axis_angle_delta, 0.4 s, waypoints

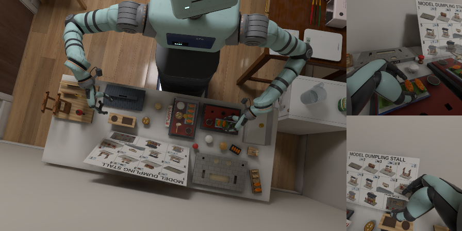R 389 -311 246, 17 64 -75, 97 -26 0, 26, tips 13 12 104, 12 66 105, 5 36 62. L 384 222 55, -3 -71 -70, -100 6 -1, 20, tips 13 -17 104, 13 -62 105, 5 -37 61. Base. Camera 528 -23 1184, -14 -1 -99, -11 99 0

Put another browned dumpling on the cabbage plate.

right position: 0.0 0.0 0.0; gripper: 2.6; thumb: 0.0 0.0 0.0; index: 0.0 0.0 0.0; middle: 0.0 0.0 0.0
left position: 0.0 0.0 -0.6; gripper: 1.8; thumb: 0.0 -0.1 0.0; index: -0.1 0.1 0.0; middle: 0.0 0.0 0.0
base: 0.0 0.0 0.0
